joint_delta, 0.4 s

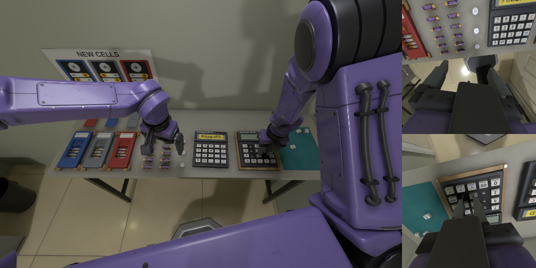R joints 140 -8 -20 128 57 -28 142, 374 -336 60, 0 0 -100, 23 97 0, 23. L joints 125 24 61 113 93 80 -157, 408 45 182, 0 0 -100, -50 -87 0, 94. Torso joints 747. Base. Camera 119 -14 649, 55 -12 -83, -21 -98 0

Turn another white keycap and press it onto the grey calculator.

R424594369347469393536500 L500501500501500500501500
